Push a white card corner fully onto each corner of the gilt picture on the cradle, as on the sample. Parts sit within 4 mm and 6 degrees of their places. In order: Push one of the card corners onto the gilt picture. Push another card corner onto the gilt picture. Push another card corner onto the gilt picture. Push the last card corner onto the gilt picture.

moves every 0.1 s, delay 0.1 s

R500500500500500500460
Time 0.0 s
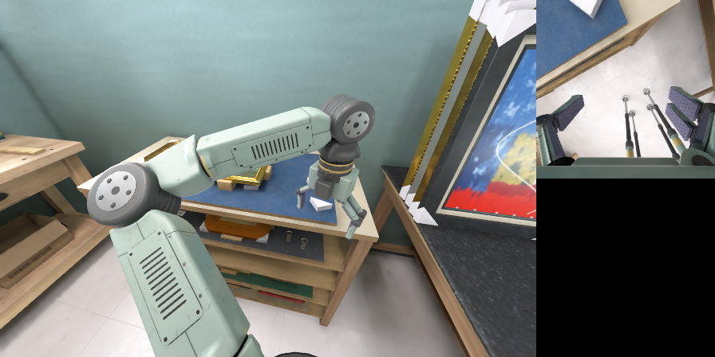C535 R534583328504600500576497435120e448547306

R494500506503495499460
R485501514507486498460
R476501522511478496460
R470501530514472493462
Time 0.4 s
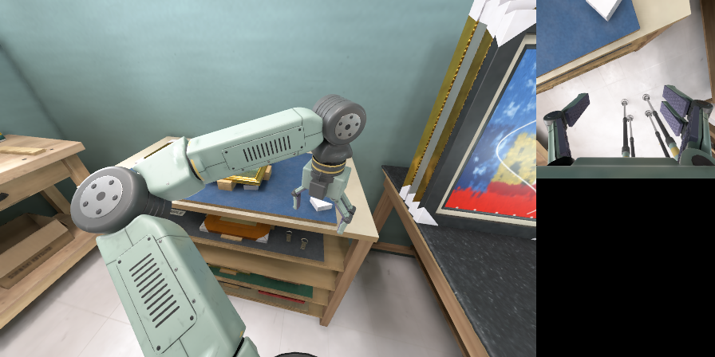C535 R528583334506599511587500450099e442547300

R467501533515469491500
R465501533515469489500
R466501533515470487500
R465502533515470485500
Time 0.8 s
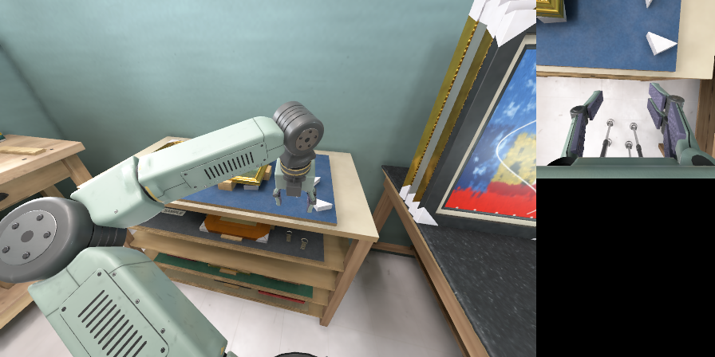C535 R514584348511593536599491493070e430551286

R466503533515471483500
R466503533514472481500e480531473
R466503533513474479500
R465504533513475477500
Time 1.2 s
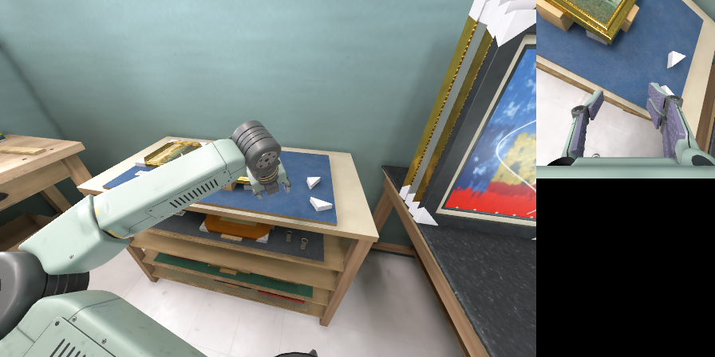C535 R499585362516579559588462529070e421564274

R466504532513476476500
R466504532513477475500
R467505533513479473500
R467506533512481472500
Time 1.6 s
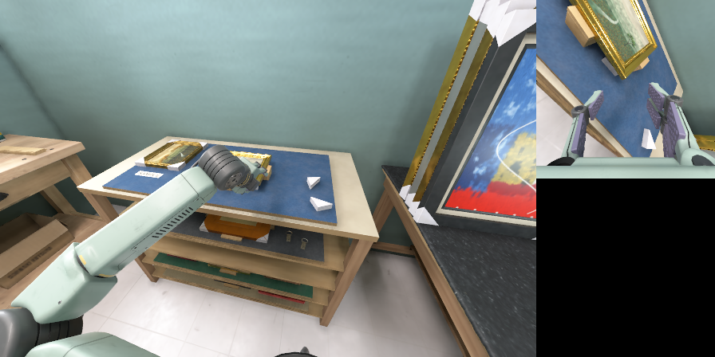C535 R484586376519560578553427543070e417583266

R468507532512483472500
R470509531511486473500
R478513527508490479500
R489517521505494488500
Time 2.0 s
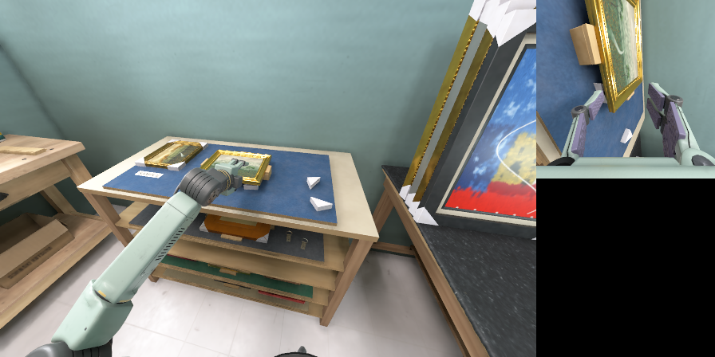C535 R472590389520540589512408538070e421607264

R499513512502498496500
hold
R500501500
R500501500500500500500
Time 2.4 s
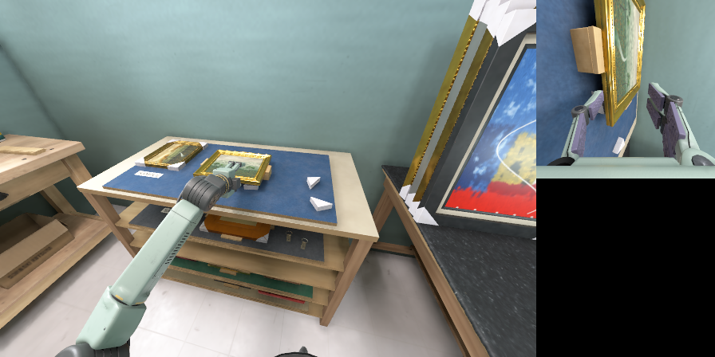C535 R471593392520538590508407537070e422611265

hold
R500507501
R500517503e503509497
R501520507500499500500e504510500
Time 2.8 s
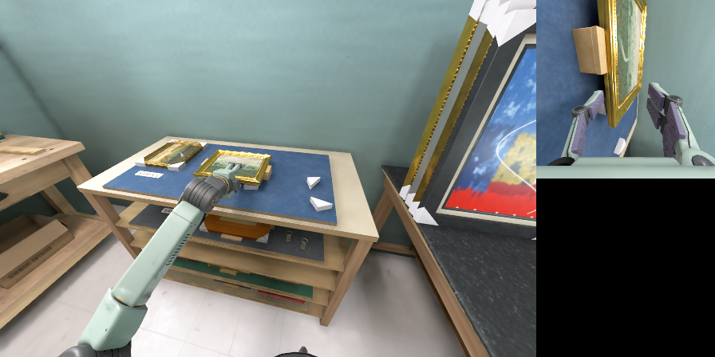C535 R471597393520538590508407537070e423613264

R502516512e504506506
R503509515
R504504517
R504501518
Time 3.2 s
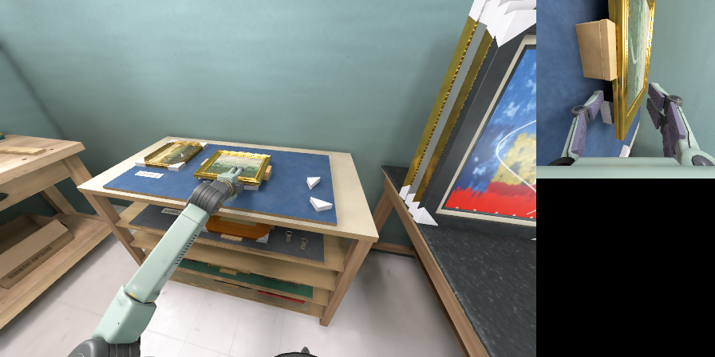C535 R472602399520538591508407537070e425615269

R504499518
R508499512
R516500504
R521500498
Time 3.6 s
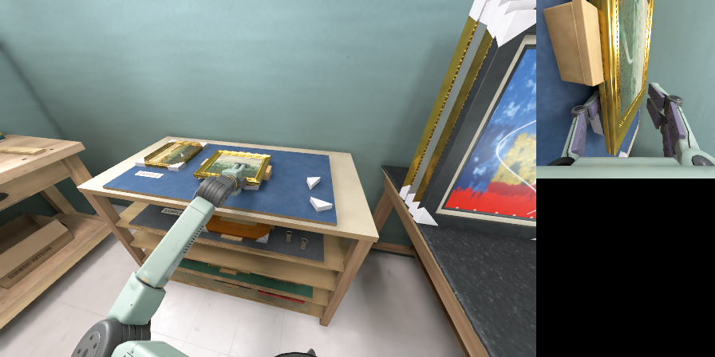C535 R476602404520538590508407537070e427615275

R523500496e503503506
R522500495e503502506
R523500495e504503507
R522500495e505504508
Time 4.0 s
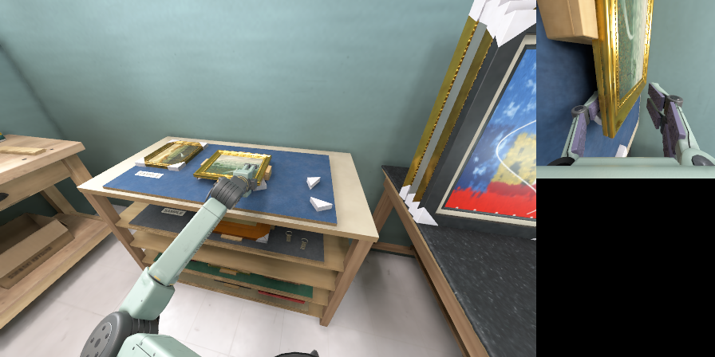C535 R486602402519538591508407537070e428616278

R523500495e505504509
R522500495e506503510
R523500495e506503510
R523500495e506503510
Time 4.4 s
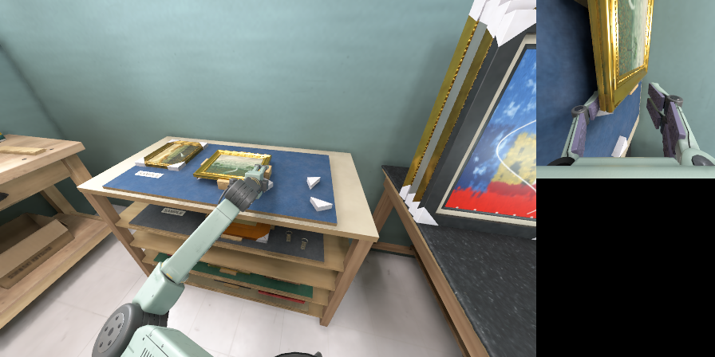C535 R496602400519538591508407537070e431617282

R523500496e507503511
R521500496e507501511
R520500496e506502510
R514500497e504501507
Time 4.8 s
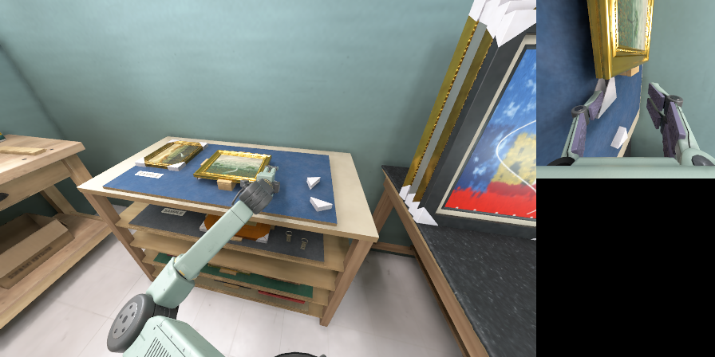C535 R505602398520538591508407537070e434618287

hold
hold
R499499498
R496496489
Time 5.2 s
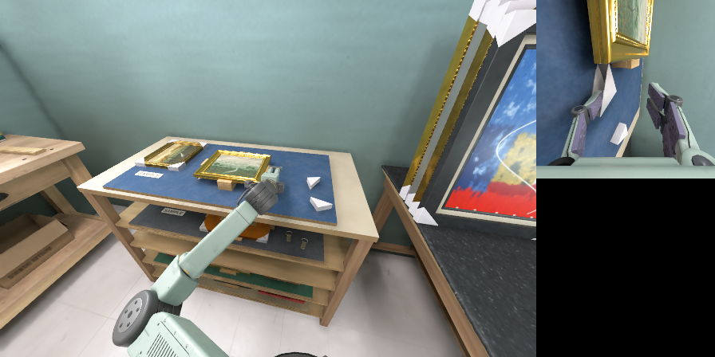C535 R507602398520538591508407537070e434618287

R491489480
R486473482e487485489
R482461491501500500500e486474495
R467468499502500499500e485482485
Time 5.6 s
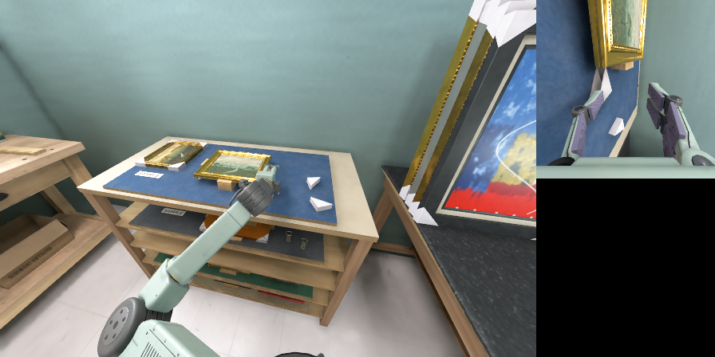C535 R501591391520537591508407536070e430613283

R451485504502500499500e486497472
R442494506503500499500e488504466
R441497506504500499500e491505467
R440498506504500499500
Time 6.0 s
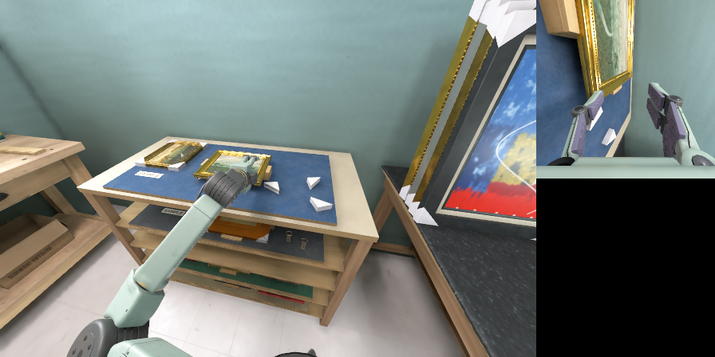C535 R478587393520533592507405532070e424613270

R441499506503500500500
R441501506503500500500
R441502506503500499500e496500482
R443504506503500499500e497500486
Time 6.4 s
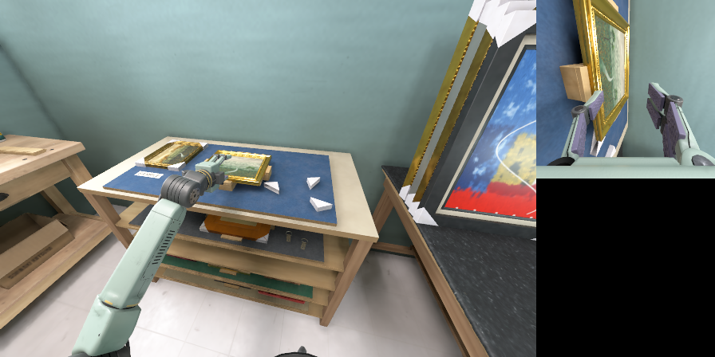C535 R453587396521528594506404528070e422614261

R446507507503500500500e499502491
R458516508503500500500
R472524509
R485527508501499500500
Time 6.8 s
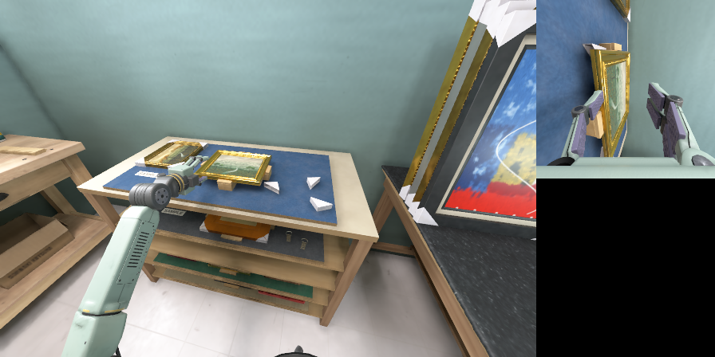C535 R434593399521524595505403524070e423616259

R495523506
R501513503
hold
R500500500
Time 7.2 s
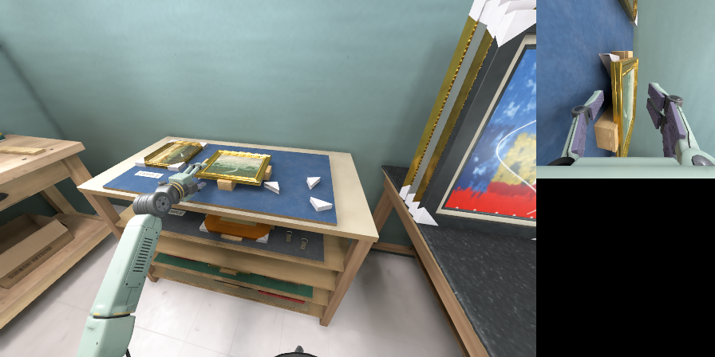C535 R433600401521524595505403523070e425620259

hold
R500500501
R501504506
R501507512
R503506516
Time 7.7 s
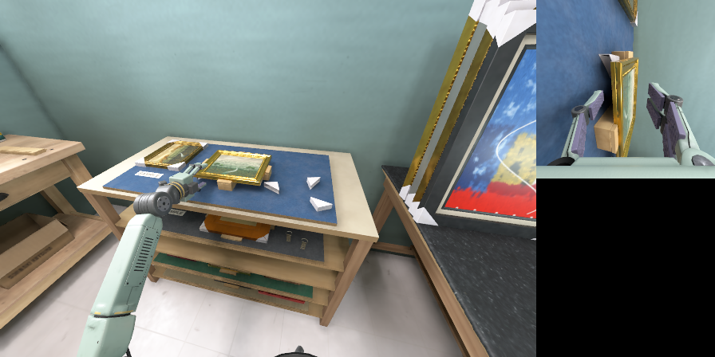C535 R433601403521524595505403524070e425620262

R503502517
R504500517
R504500518
R504500519
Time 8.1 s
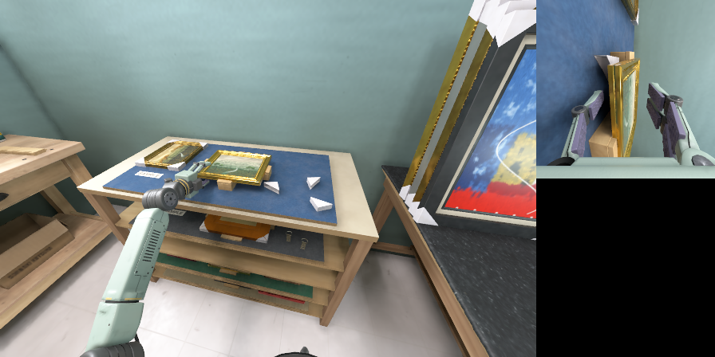C535 R435602410521524595505403524070e426618268

R503500518500500500500
R498500515
R492500512
R485500509
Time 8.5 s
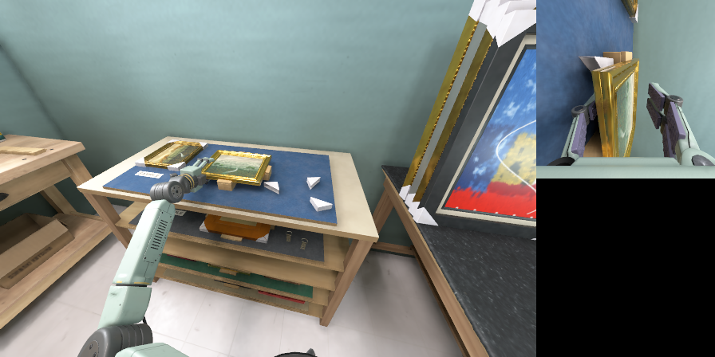C535 R435602417521524595505403524070e427616274

R479500506
R477500505
R477500505
R477499505
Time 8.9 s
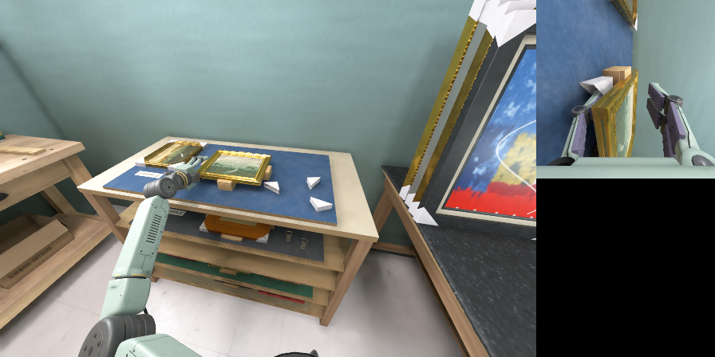C535 R426602420521524595505403524070e427614278

R478500505
R479500504
R481500504
R489500502
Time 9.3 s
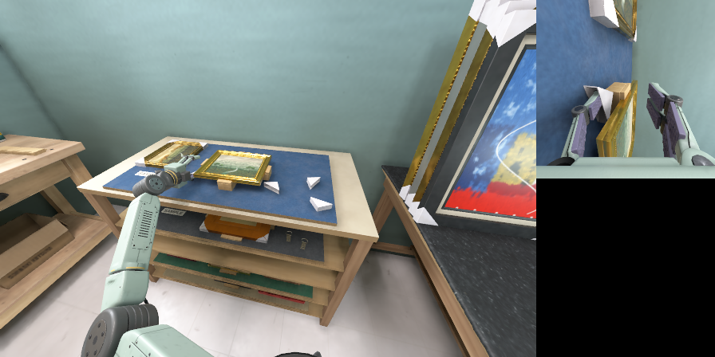C535 R416602422521524595505403524070e428612281

R497500501500500500500
R500500500
R500500500
R499500501
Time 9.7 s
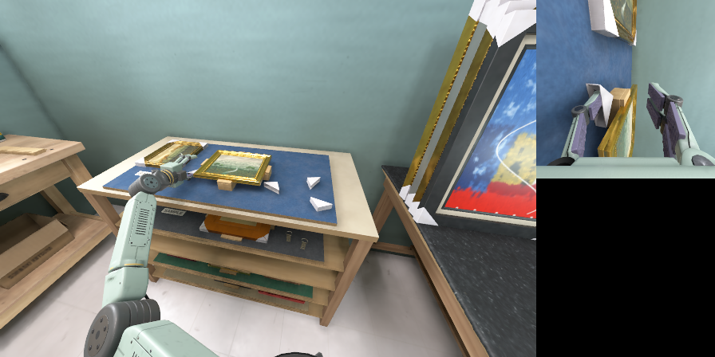C535 R415602422521524595505403524070e428612282

R493500505
R487500508
R484500510
R484500511
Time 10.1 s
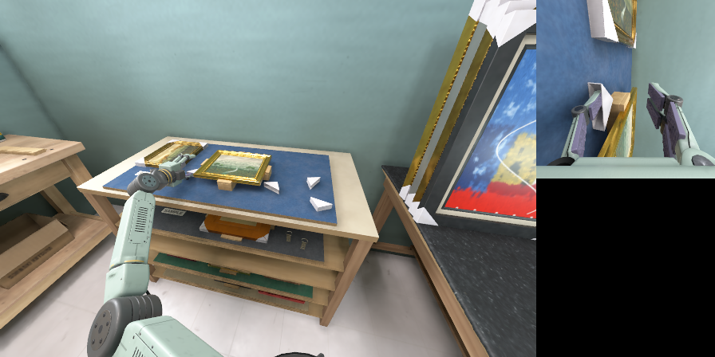C535 R411602425521524595505403524070e429609286

R485500511
R487500509
R492500505
hold
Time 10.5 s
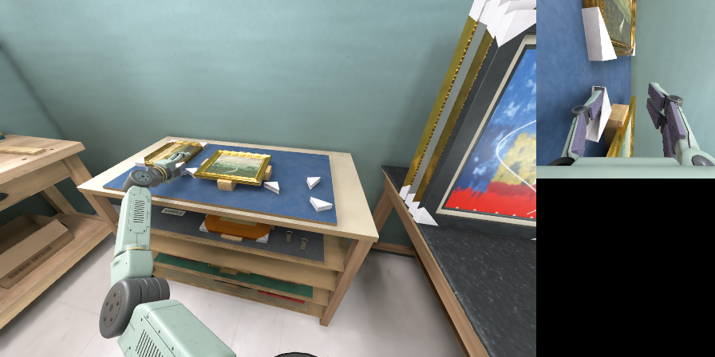C535 R405602429521524595505403524070e432605292

hold
hold
R496499487
R494494474
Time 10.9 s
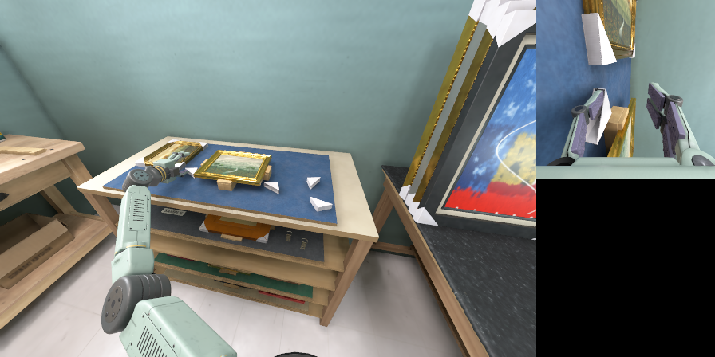C535 R405602429521524595505403524070e431606290

R496478470499500503500
R504465474497502507496
R520469472493505518500
R533484466488508530500
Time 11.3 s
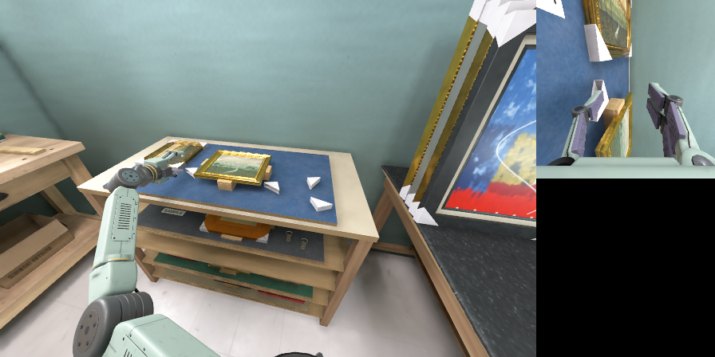C535 R405591417520529594514405526069e423602278

R539494464485511534500
R541496463484514535500
R541498463483517533500
R540498463482519532500
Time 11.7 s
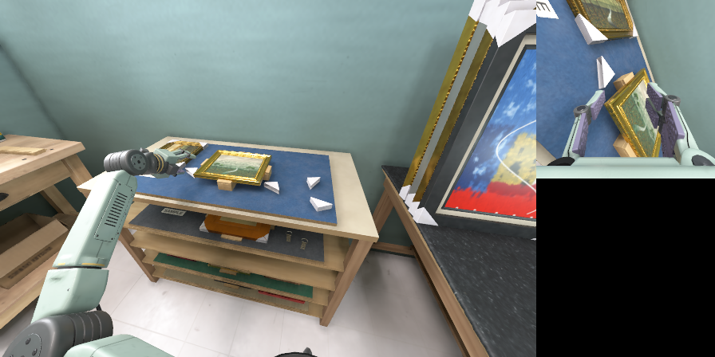C535 R422588401514556582562431537066e418587267

R540498463482521530500
R540499464482522528500
R540500465481523526500
R537499467481523523500
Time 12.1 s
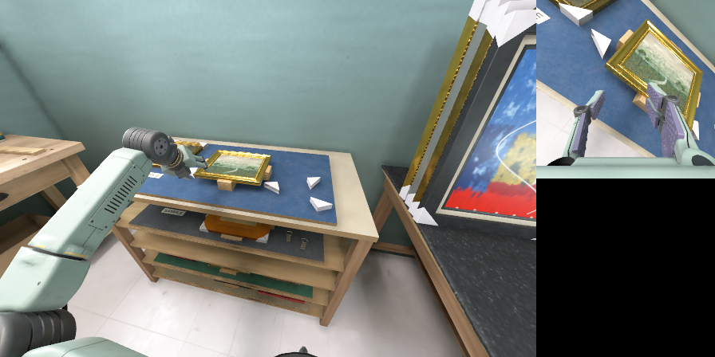C535 R439588385505579561593475525066e418570266

R529499474485519516500
R521499481489514511500
R510500490494507505500
R504500497
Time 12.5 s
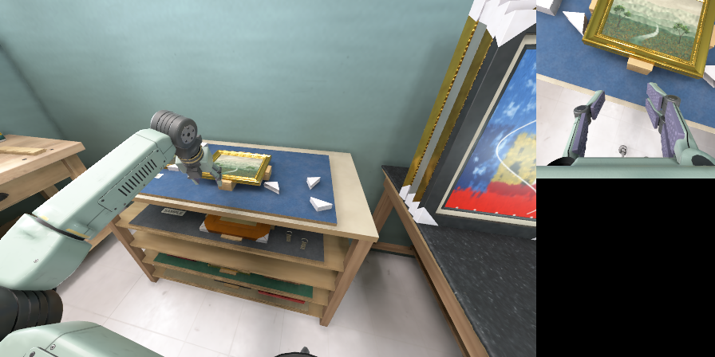C535 R450587375498589545600500504066e420562268

R501500500499501500500
R500500501
hold
hold
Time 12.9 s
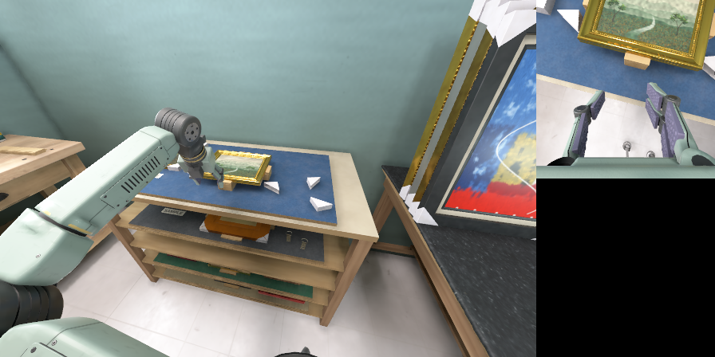C535 R450587375498590544600500503066e420562268

hold
B501501500
B503506500
B507512500
B511518500
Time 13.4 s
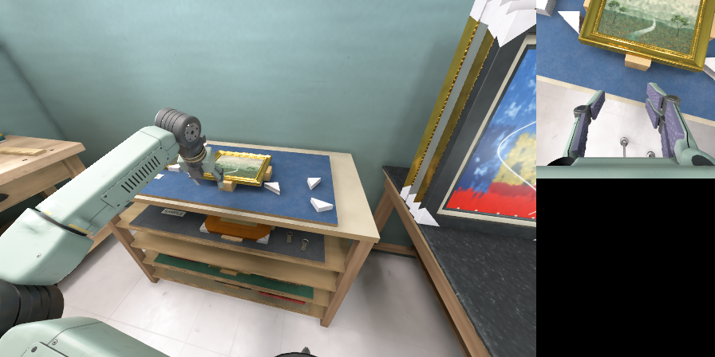C535 R450587375499590544600500503066e420562268

B515524500
B517529500
B520533500
B522537500
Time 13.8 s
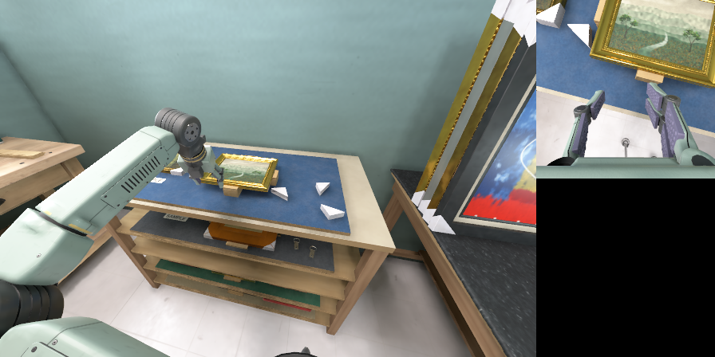C535 R450587375499590544600500503066e420562268

B523539500
B524541500
B525541500
B524540500
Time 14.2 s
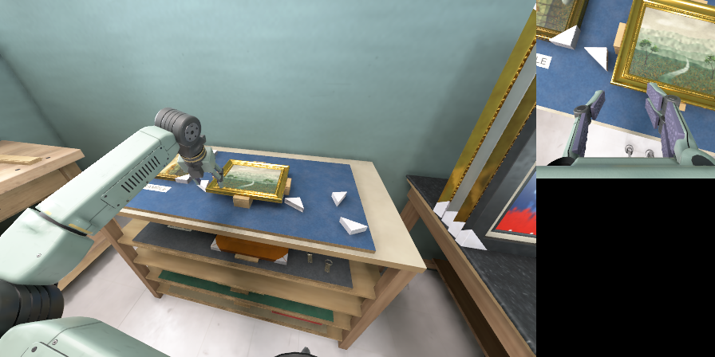C535 R450587375499590544600500503066e420562268

B524539500
B522537500
B520533500
B517530500
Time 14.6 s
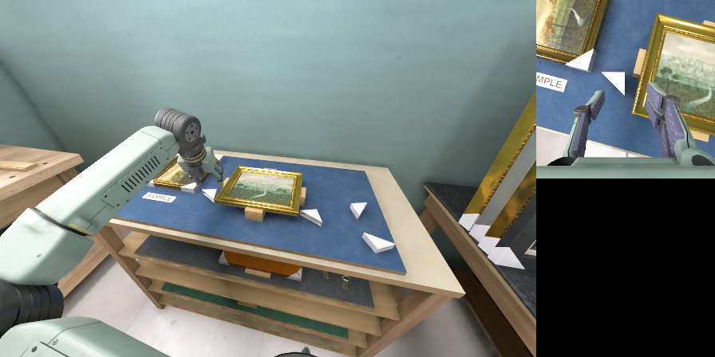C535 R450587375499590544600500503066e420562268

B514524500
B511518500
B508513500
B504507500
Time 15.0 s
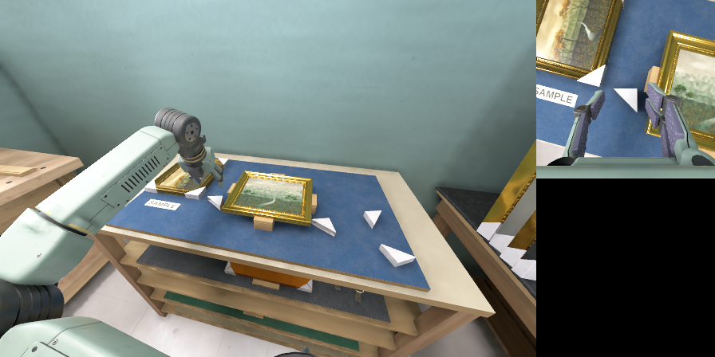C535 R450587375499590544600500503066e420562268

hold
hold
hold
hold
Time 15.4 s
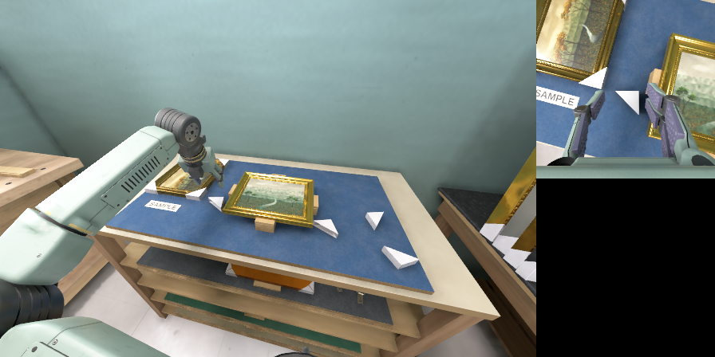C535 R450587375499590544600500503066e420562268

R500502500
R501512500499500500500
R501523501498500500500
R501525503498500500500
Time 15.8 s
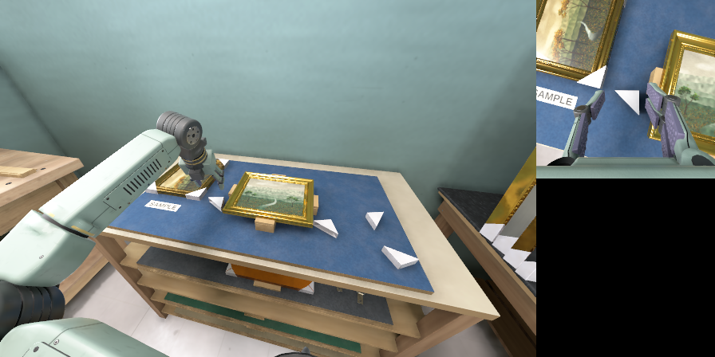C535 R450592375499590543600500503066e420564268

R501520503
R500511502
hold
R500500500
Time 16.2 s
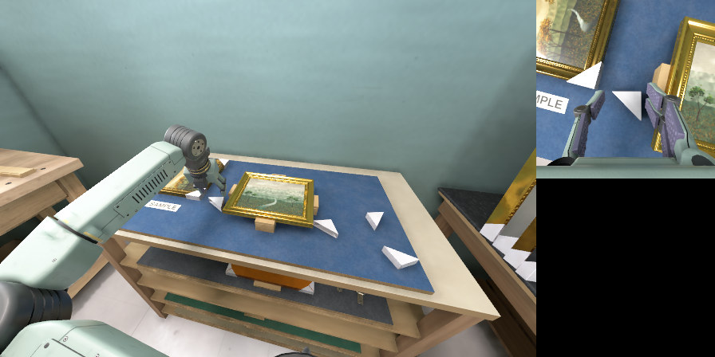C535 R450598376499591542600500503066e419566269

hold
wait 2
R500511502
R500522505
R500525506
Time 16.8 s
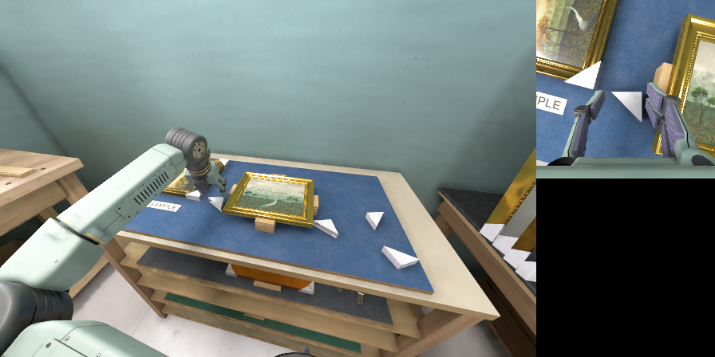C535 R450602377498591542600500503066e419568270

R501521505
R500512502
R500505501
hold
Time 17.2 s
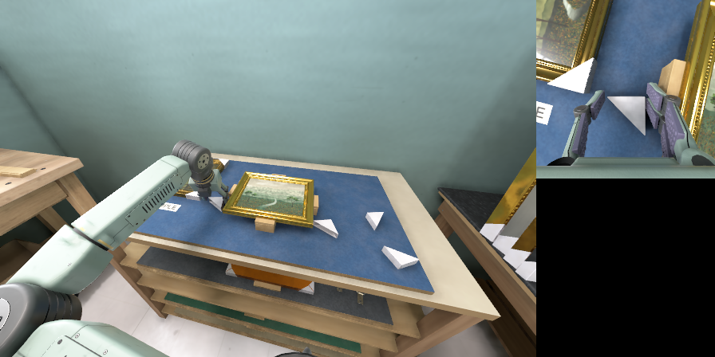C535 R451608378499591542600500503066e419571270

R500499500499500500491
hold
R500500500
hold
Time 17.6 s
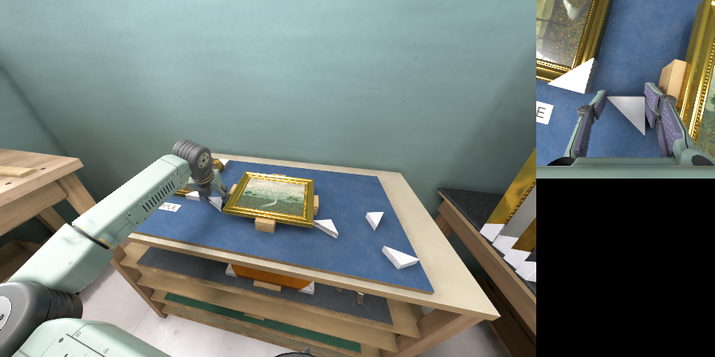C535 R450608378498591541600500503057e419571271

R500499500
R500491498
R500482496
R500480495
